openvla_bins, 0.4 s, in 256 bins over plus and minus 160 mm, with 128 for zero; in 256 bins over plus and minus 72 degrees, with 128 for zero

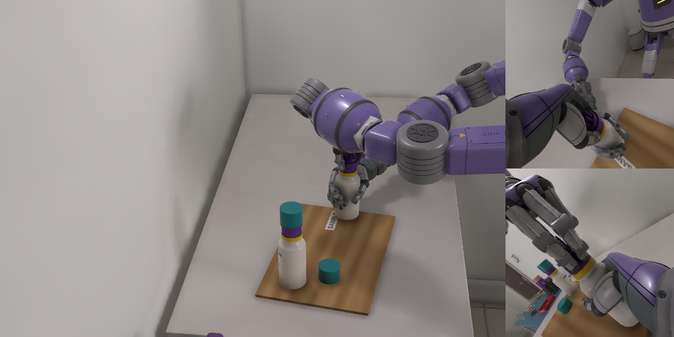R 216 69 1796, -12 70 -70, -99 -4 13, 12, tips 14 30 122, 21 63 123, 5 51 123, -12 59 119. L 218 -16 1787, 5 85 52, -72 40 -57, 31, tips 16 -23 124, 24 -69 125, 6 -70 125, -10 -43 56. Base. Camera 1063, -4 -86 -51

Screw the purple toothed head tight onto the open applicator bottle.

128 128 128 128 128 128 0 128 128 128 128 128 128 128 128 128 128 128 128 129 127 129 127 116 121 79 127 156 139 131 113 132 128 113 133 128 128 128 128 128 128
